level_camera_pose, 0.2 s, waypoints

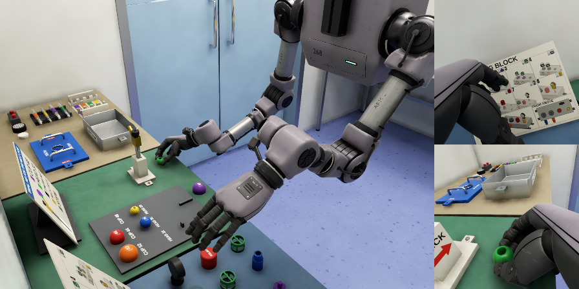R -224 798 1234, -60 69 -42, -58 0 82, 23, tips 15 29 124, 22 67 126, 5 66 125, -12 41 57, -27 39 53. L -11 533 578, -40 92 2, 68 28 67, 96, tips 15 12 123, 26 -105 124, 5 -106 125, -16 -106 122, -40 -102 103. Base. Camera 819, -1 51 86, 100 1 0
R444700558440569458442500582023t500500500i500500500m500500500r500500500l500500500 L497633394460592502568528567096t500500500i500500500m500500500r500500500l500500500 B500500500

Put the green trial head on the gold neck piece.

R444698558440569458442500582008t504529489i499483494m500486494r500500499l500501499
